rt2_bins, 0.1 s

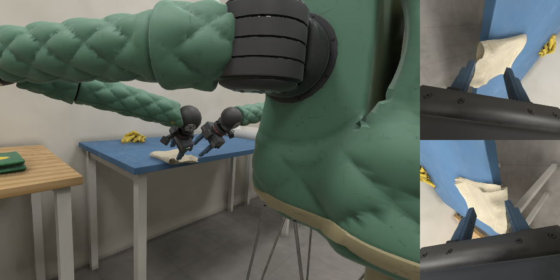R 635 -121 854, 69 22 -69, -71 -1 -71, 53. L 633 1 854, 69 -25 -68, 71 1 71, 54. Base. Camera -148 554 1040, 72 -68 -14, -68 -73 4

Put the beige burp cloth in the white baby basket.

0 128 128 124 128 128 128 132 128 128 124 128 128 128 131 128 128 128
